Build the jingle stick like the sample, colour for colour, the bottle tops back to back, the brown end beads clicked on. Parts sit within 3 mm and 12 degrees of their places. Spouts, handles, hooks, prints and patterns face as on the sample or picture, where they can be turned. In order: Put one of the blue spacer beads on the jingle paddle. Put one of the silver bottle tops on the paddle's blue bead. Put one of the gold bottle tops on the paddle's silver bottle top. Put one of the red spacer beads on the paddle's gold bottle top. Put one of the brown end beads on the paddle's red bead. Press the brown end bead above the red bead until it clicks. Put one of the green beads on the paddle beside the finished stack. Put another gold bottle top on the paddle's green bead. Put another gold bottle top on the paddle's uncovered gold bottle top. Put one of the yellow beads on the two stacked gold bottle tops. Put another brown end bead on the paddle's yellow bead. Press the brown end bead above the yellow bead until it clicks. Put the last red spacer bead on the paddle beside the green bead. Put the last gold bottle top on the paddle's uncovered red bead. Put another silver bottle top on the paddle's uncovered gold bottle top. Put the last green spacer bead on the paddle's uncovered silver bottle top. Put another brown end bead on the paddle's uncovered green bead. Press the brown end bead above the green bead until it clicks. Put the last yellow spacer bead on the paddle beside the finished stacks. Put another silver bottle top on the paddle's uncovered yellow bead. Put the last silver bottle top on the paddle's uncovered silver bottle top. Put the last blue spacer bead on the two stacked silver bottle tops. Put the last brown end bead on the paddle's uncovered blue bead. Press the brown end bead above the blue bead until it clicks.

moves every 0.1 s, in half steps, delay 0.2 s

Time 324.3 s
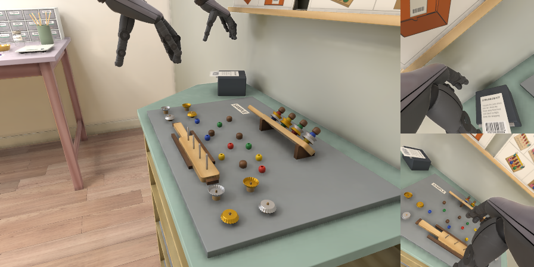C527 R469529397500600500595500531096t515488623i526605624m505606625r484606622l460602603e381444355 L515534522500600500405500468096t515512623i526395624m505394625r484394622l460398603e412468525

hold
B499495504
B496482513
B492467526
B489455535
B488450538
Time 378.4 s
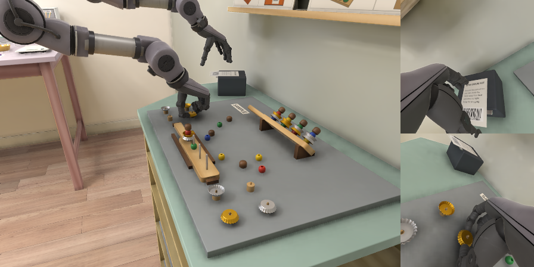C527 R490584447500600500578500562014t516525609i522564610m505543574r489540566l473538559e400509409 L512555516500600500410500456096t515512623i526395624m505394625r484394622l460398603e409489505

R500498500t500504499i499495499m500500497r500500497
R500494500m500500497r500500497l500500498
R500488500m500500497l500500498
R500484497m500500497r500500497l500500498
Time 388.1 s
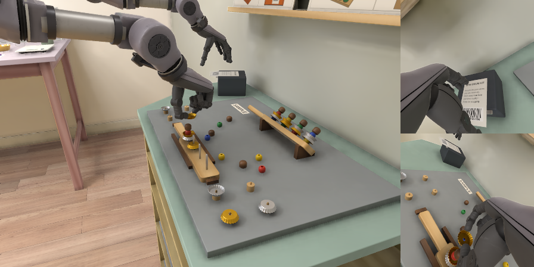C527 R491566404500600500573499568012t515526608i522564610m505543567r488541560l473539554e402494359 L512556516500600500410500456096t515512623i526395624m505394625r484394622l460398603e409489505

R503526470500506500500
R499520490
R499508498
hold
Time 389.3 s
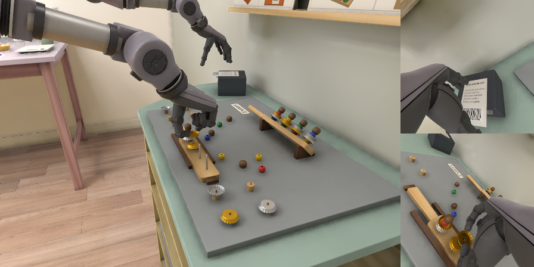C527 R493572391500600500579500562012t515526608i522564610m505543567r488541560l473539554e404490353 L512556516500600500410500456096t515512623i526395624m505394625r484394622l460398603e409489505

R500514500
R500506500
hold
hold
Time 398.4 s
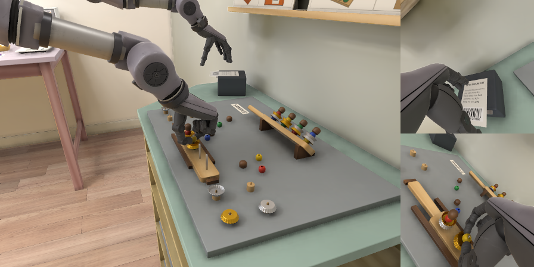C527 R493576391500600500579500562006t515530608i522557610m505544564r488542558l472539553e404492356 L512555516500600500410500456096t515512623i526395624m505394625r484394622l460398603e409489505

R516472488500510500500t501497500m500499507r500499506l500499505
R533472480500520500500m500500506r500499505l500499504
R546482473500528500500t500501500m500500504r500500504l500499503
R552494471500532500500m500500503r500500502
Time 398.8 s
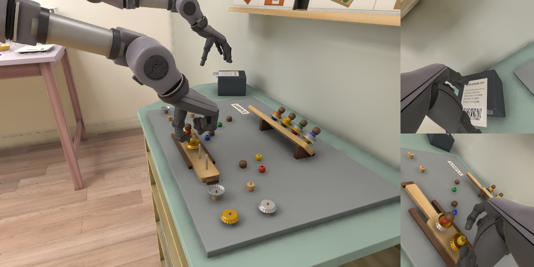C527 R494573390500600500580500560017t516524608i523567609m505544569r489541562l473538556e405491354 L512556516500600500410500456096t515512623i526395624m505394625r484394622l460398603e409489505

R553502467499536498500l500500501
R555506468499536498500
R553510470499534498500
R555514468500536500500
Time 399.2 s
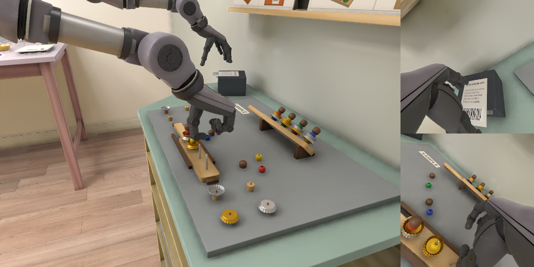C527 R504571384500600500592500540016t516524608i523568610m505543574r489540566l473537559e409492356 L512555516500600500410500456096t515512623i526395624m505394625r484394622l460398603e409489505

R552522468500534500500
R549530471499532498500
R534534481499522498500
R516530491499512498500
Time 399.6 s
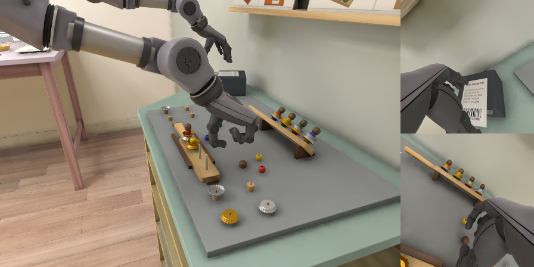C527 R515574377499600500599500517016t516525608i523568610m505543574r489540566l473537559e417495363 L512556516500600500410500456096t515512623i526395624m505394625r484394622l460398603e409489505

R506520495
R502508499
hold
hold
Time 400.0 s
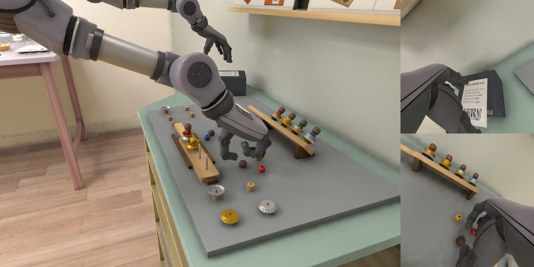C527 R520580374500600500600500506016t516525608i523568610m505543574r489540566l473537559e422498369 L512556516500600500410500456096t515512623i526395624m505394625r484394622l460398603e409489505

R498514501t500501500i500498500
R498528501t500505500i500495500
R498528501
R500518500i500495500
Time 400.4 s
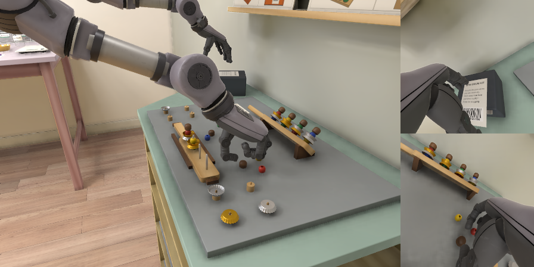C527 R520581374500600500600500506016t516525608i523568610m505543574r489540566l473537559e422498370 L512556516500600500410500456096t515512623i526395624m505394625r484394622l460398603e409489505

Ri500495500
Ri500495500
R500500500t500502500i500495500
Rt499503500i499495500
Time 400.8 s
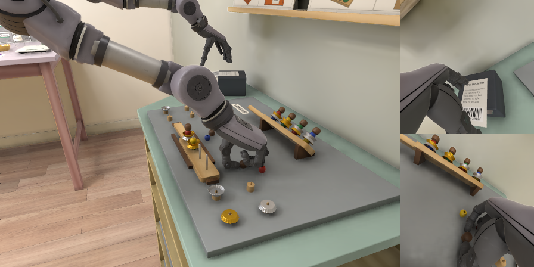C527 R520585374500600500600500506008t516529608i522561610m505543574r489540566l473537559e424499373 L512555516500600500410500456096t515512623i526395624m505394625r484394622l460398603e409489505

Rt499500500i500499499
Rt500503499i500497498m500500498r500500499l500500499
R500498500t501503498i500497497m500500497r500500497l500500497
R500494500t501505498i499495498m500500497
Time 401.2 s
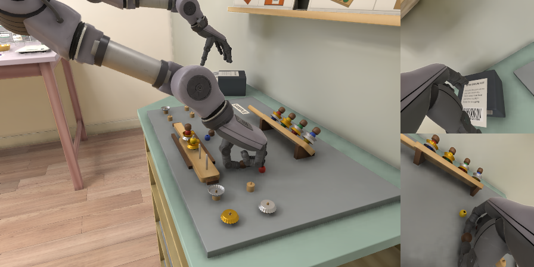C527 R520585374500600500600500506005t515530609i522558610m505543574r489540566l473537559e424499373 L512555516500600500410500456096t515512623i526395624m505394625r484394622l460398603e409489505

R500486500m500500497r500500497
R497480500m500500497r500500497l500500498
R493464504500496500500m500500497l500500498
R484452509500492500500m500500497r500500497l500500498
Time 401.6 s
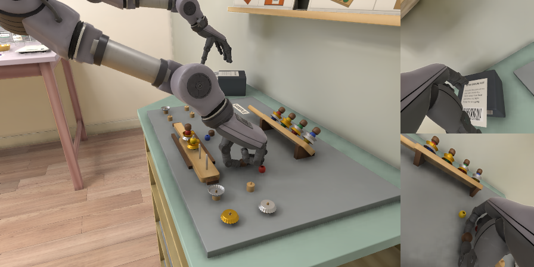C527 R520584375500600500600500506005t515531608i522557609m505543571r489540563l473537556e423499372 L512555516500600500410500456096t515512623i526395624m505394625r484394622l460398603e409489505

R459452523501482502500
R437458537501472502500m500500497r500501498l500501498
R423472546501464502500
R423486546500464500500
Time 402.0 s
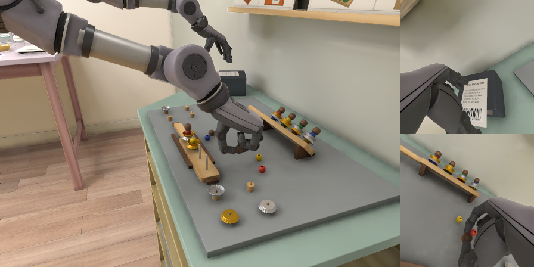C527 R516575377500600500599500512005t515531608i522557610m505543567r489540559l473537554e417496365 L512555516500600500410500456096t515512623i526395624m505394625r484394622l460398603e409489505

R426494543500466500500
R432498541501468502500t502505499m500501499r500501499l500501499
R448502532501476502500
R466504522501484502500
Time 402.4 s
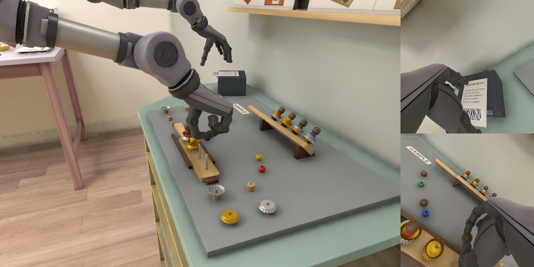C527 R501571386501600499594500535005t515531608i522557610m505543565r488541558l473538553e405493357 L512555516500600500410500456096t515512623i526395624m505394625r484394622l460398603e409489505

R482504510
hold
hold
hold
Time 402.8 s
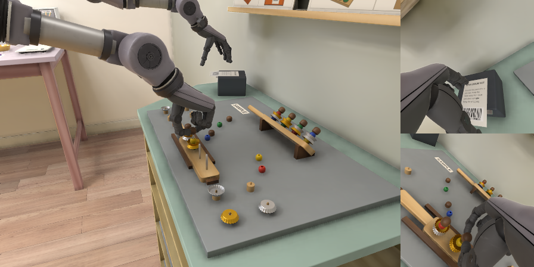C527 R492571391500600500588500547005t516531608i522557610m505544564r488542557l472539552e400492356 L512556516500600500410500456096t515512623i526395624m505394625r484394622l460398603e409489505

R503502500500498500500
R503504500
R506506500
R506508500
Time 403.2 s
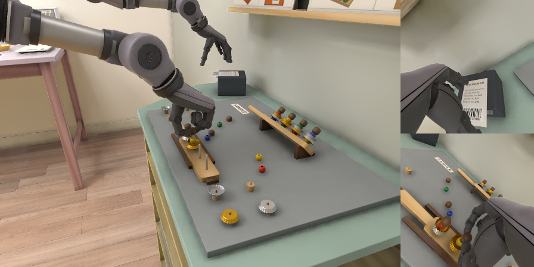C527 R492572390500600500588500547005t516531608i522557610m505544564r488542557l472539552e400492356 L512556516500600500410500456096t515512623i526395624m505394625r484394622l460398603e409489505

R503510500
R499510498
R497506500
hold
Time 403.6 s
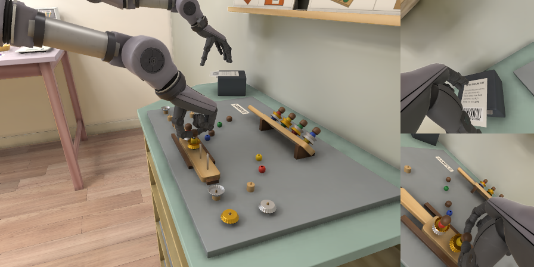C527 R493573390500600500588500548005t516531608i522557610m505544564r488542557l472539552e401493357 L512555516500600500410500456096t515512623i526395624m505394625r484394622l460398603e409489505

hold
Rt500502499i500498499
R500502500t501500500i500499500
Rt500499500i500501500
hold
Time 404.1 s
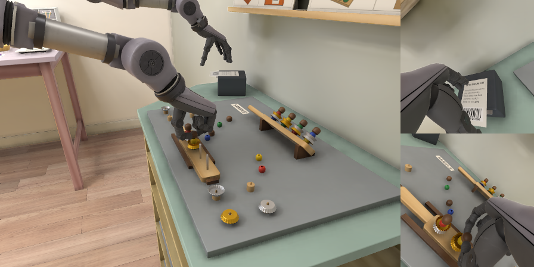C527 R493574390500600500588500548005t516531608i522557610m505544564r488542557l472539552e401493358 L512555516500600500410500456096t515512623i526395624m505394625r484394622l460398603e409489505

Rt500499500i500501500
Rt500499500i500502500
Rt500495500i500506500m500500501
Rt500492501i501510500m500499505r500499504l500499504
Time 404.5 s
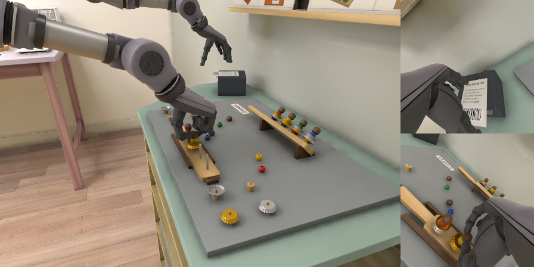C527 R493574390500600500588500548007t516529608i522559610m505544564r488542557l472539552e401493358 L512556516500600500410500456096t515512623i526395624m505394625r484394622l460398603e409489505

Rt500495500i501508500m500500506r500499505
Rt500499500m500500506r500499505l500499505
Rm500500505r500499505l500499504
Rt500502500r500499504
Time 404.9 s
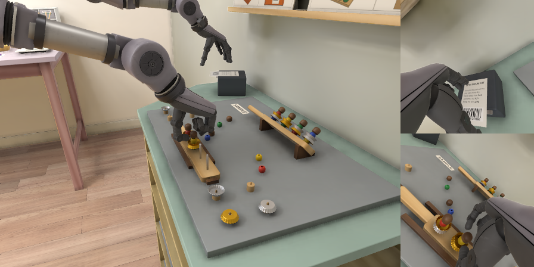C527 R493574390500600500588500548018t516523609i523568610m505544569r488541561l473538555e401493358 L512555516500600500410500456096t515512623i526395624m505394625r484394622l460398603e409489505

R494498505m500500503l500500502
R485496516502500499500
R478500517m500500501l500500501
R476506505
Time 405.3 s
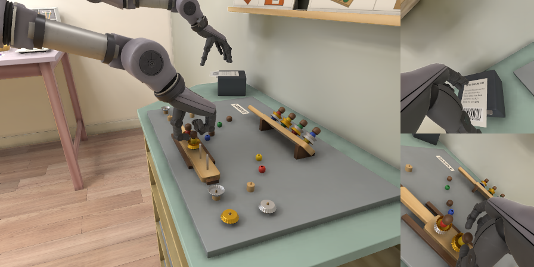C527 R493574391500600500588500548016t516525609i523568610m505544574r489540566l473538559e401493358 L512555516500600500410500456096t515512623i526395624m505394625r484394622l460398603e409489505

R480510496
R488514495
R492518497
R489524496
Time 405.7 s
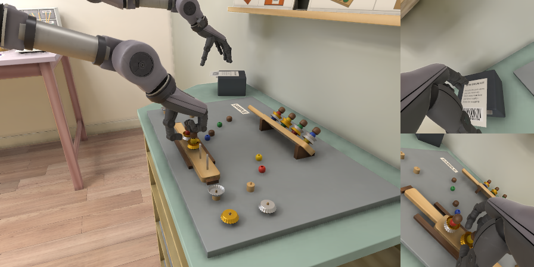C527 R488575392501600500588499548016t516525609i523568610m505544574r489540566l473538559e397493358 L512555516500600500410500456096t515512623i526395624m505394625r484394622l460398603e409489505

R485528495
R481534493
R479538492m500500506
R476538491m500499507
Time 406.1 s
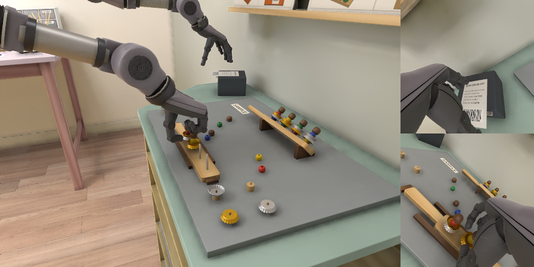C527 R489575393503600501588497548016t516525609i523568610m505544570r489540566l473538559e396493359 L512555516500600500410500456096t515512623i526395624m505394625r484394622l460398603e409489505

R475538490m500499508
Rm500499509
Rm500499510
Rm500499511
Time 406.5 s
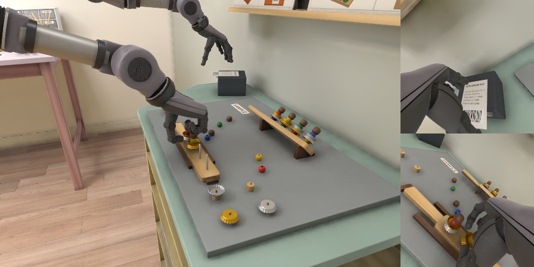C527 R489576393504600501587496549016t516525609i523568610m505544568r489540566l473538559e396494360 L513555516500600500410500456096t515512623i526395624m505394625r484394622l460398603e409489505

hold
R479526492i500499499m500500507
R488504492t500503499i500496499m500501503r500500499l500500499
R498478494t500504498i500495498m500501499r500500497l500500497
R506450492
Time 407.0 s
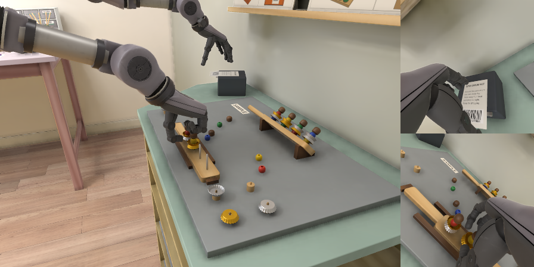C527 R489575393503600500587497548016t516525609i523568609m505543571r489540566l473538559e395494359 L512555516500600500410500456096t515512623i526395624m505394625r484394622l460398603e409489505

R534442484t500499501i500501501m500499502r500500501l500500501
R563470466501496502500r500500503
R588500455500494500500m500500504
R597522450500494500500t500499500
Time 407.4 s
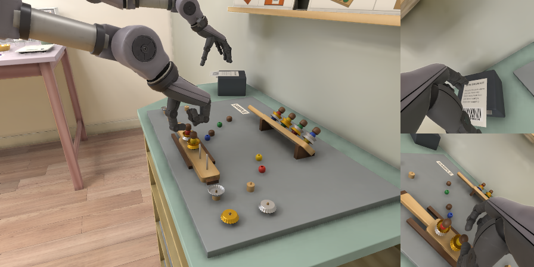C527 R492567390501600500588499548011t516528608i523565609m505543572r489540564l473537558e399489353 L512555516500600500410500456096t515512623i526395624m505394625r484394622l460398603e409489505

R598536449500494500500
R596538448498494501500
R593536451497494500500
R584532456499496498500
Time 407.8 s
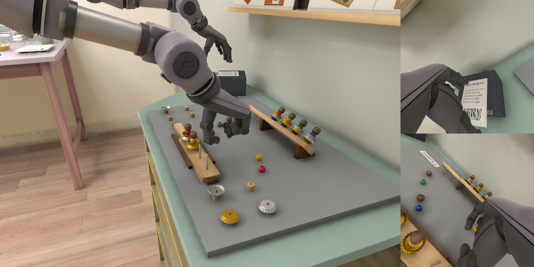C527 R512572380500600501585500552014t516526608i523566610m505544575r489540566l473538559e416489355 L512555516500600500410500456096t515512623i526395624m505394625r484394622l460398603e409489505

R565532465500496500500
R543526476
R524520485497498500500
hold
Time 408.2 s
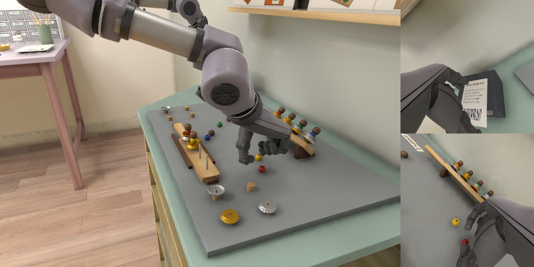C527 R528578371500600501584499555014t516526608i523566610m505544575r489540566l473538559e438490366 L512555516500600500410500456096t515512623i526395624m505394625r484394622l460398603e409489505

R500504497
hold
R500500500500500500500
hold
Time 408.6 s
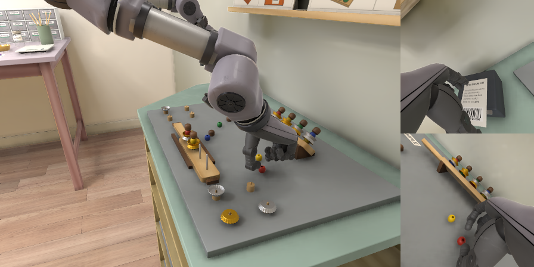C527 R530580370500600500583500555014t516526608i523566610m505544575r489540566l473538559e444489371 L512555516500600500410500456096t515512623i526395624m505394625r484394622l460398603e409489505

hold
R500514500t500504500i500496500
R500526500t500506500i500495500
R500524503i500495500
R498516501i500495500
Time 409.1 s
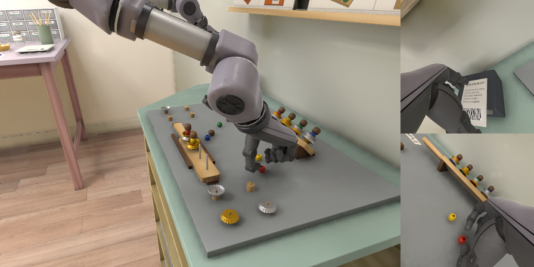C527 R530582370500600500583500555011t516528608i522564610m505544575r489540566l473538559e445489371 L512556516500600500410500456096t515512623i526395624m505394625r484394622l460398603e409489505

R499508498i500495500
Rt500501500i500495500
Rt500498500i500499500
Rt500501498i500498498m500500498r500500499l500500499
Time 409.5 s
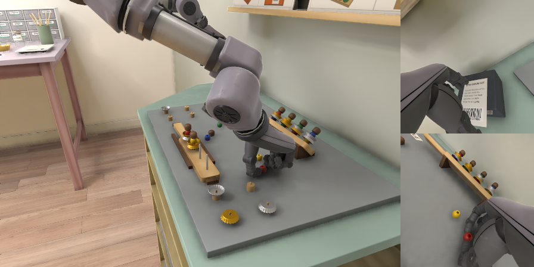C527 R530585370500600500583500555004t516532609i522558610m505544575r489540566l473538559e450487375 L512555516500600500410500456096t515512623i526395624m505394625r484394622l460398603e409489505

Rt500503498i500497498m500500497r500500497l500500497
Rt501506498i500495498m500500497
R500498500i500496499m500500497r500500497
R500494500m500500497r500500497l500500498
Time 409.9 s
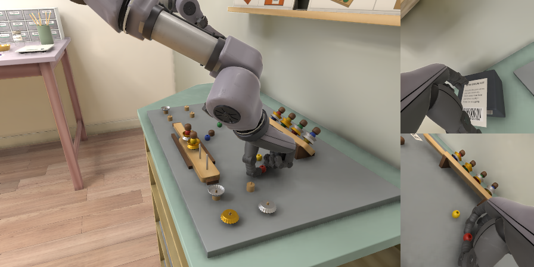C527 R530585370500600500583500555004t515532607i522557609m505544572r489540564l473538558e450487375 L512555516500600500410500456096t515512623i526395624m505394625r484394622l460398603e409489505

R500486500i500496498m500500497l500500498
R497480500m500500497r500500497l500500498
R480476504500498500500m500500497r500500497l500501498
R460474511500494500500
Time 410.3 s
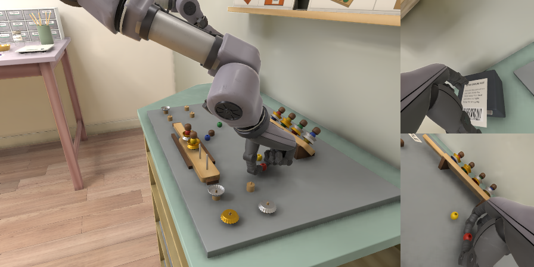C527 R530583370500600500583500555003t516533608i522557610m505544569r489540561l473538555e448488374 L512555516500600500410500456096t515512623i526395624m505394625r484394622l460398603e409489505

R434472518500490500500m500500497r500501498l500501498
R419464523502488499500
R408462525502486499500
R409464526500486500500
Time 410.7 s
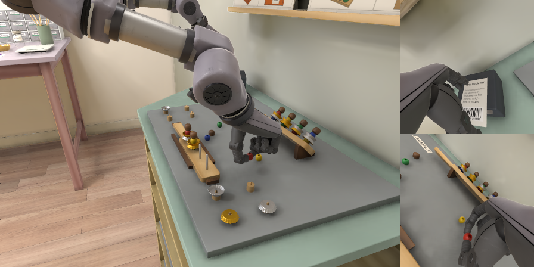C527 R520577373500600500581500559003t516533608i522557610m505544565r488541558l473539553e434490363 L512555516500600500410500456096t515512623i526395624m505394625r484394622l460398603e409489505

R417472527501486502500
R426482525503488500500
R448498513503492500500
R467510508
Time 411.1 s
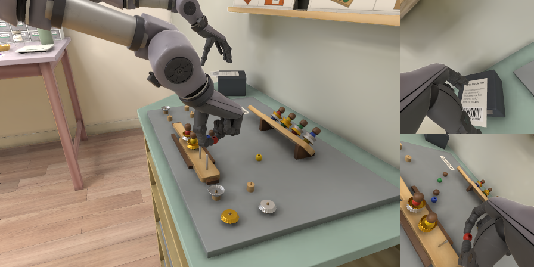C527 R502570378500600500574500567003t516533608i522557610m505544564r488541558l473539552e416484348 L512556516500600500410500456096t515512623i526395624m505394625r484394622l460398603e409489505

R486510505500498500500
hold
R500500500
R502500499501500502500
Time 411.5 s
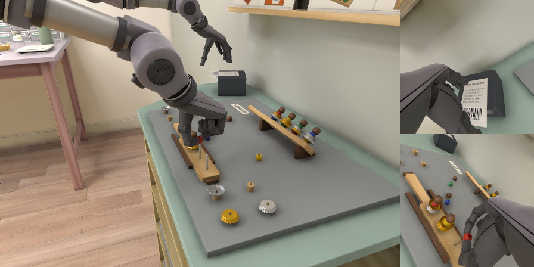C527 R496571380501600500573500569003t516533608i522557610m505544564r488541558l473539552e411482346 L512555516500600500410500456096t515512623i526395624m505394625r484394622l460398603e409489505

hold
hold
R498502501
R497502500
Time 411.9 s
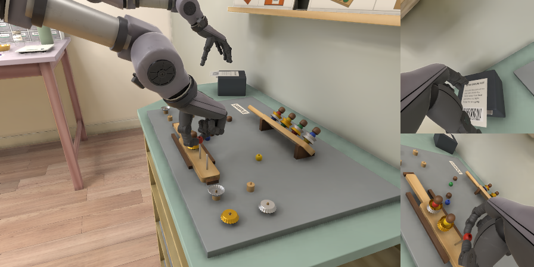C527 R496571380500600501573500569003t516533608i522557610m505544564r488541558l473539552e412482346 L512555516500600500410500456096t515512623i526395624m505394625r484394622l460398603e409489505

R497502500
R500502500
R504504502
R504508502
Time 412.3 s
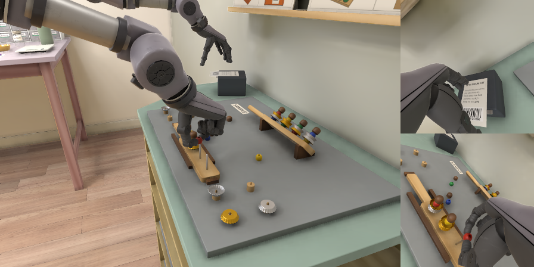C527 R496572380500600500573500569003t516533608i522557610m505544564r488541558l473539552e411482346 L512556516500600500410500456096t515512623i526395624m505394625r484394622l460398603e409489505

R503510500
R500510500
R500516500
R499526498
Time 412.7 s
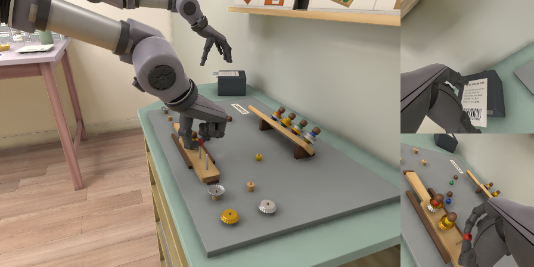C527 R496573380500600501573500569003t516533608i522557610m505544564r488541558l473539552e412484347 L512556516500600500410500456096t515512623i526395624m505394625r484394622l460398603e409489505

R497532500
R498532501
R500524500
R500514500
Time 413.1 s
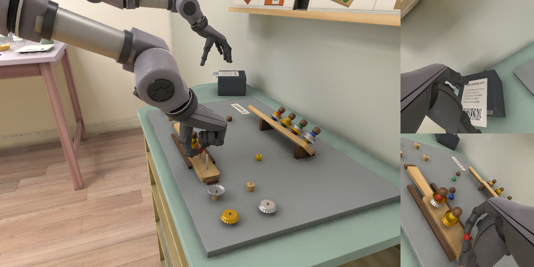C527 R496579380500600501572500569003t516533608i522557610m505544564r488541558l473539552e412487350 L512555516500600500410500456096t515512623i526395624m505394625r484394622l460398603e409489505

hold
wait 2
R500502500t500502500i500498499
Rt500499500i500499500
Ri500501500
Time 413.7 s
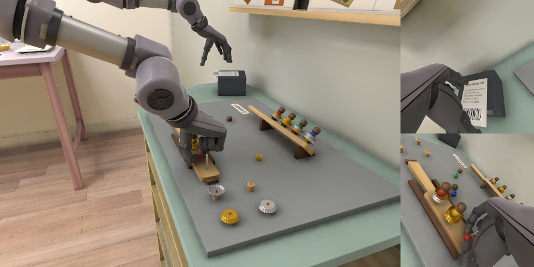C527 R496581380500600501573500569003t516533608i522557610m505544564r488541558l473539552e412489353 L512555516500600500410500456096t515512623i526395624m505394625r484394622l460398603e409489505

hold
Rt500499500i500502500
hold
R502490499t500494501i500506500m500500501
